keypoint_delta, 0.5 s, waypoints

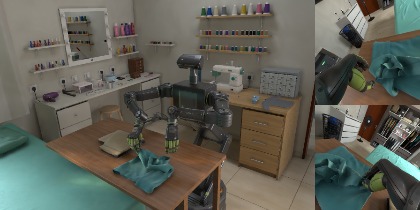R -161 771 1353, 7 95 -32, -47 -25 -84, 2, tips 17 36 124, 23 51 126, 4 54 124, -12 44 120, -27 49 110. L 26 740 1285, -9 100 1, 9 0 100, 42, tips 15 -18 124, 21 -76 125, 4 -75 126, -13 -75 122, -27 -77 109. Base. Camera 1644, -2 34 94, 100 5 0

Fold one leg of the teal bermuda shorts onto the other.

R487504505521492486526494493t502528487i496480491m500495497r500500500l500501500 L494525507487500491517500501t499500499i500500500m500500499r500500500l499500500 B500500500
